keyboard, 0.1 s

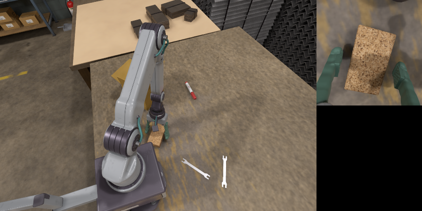R -67 709 354, -9 96 -27, -94 0 33, 89. Camera 741, -7 81 59, 100 9 0

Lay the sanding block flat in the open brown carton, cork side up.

> f2
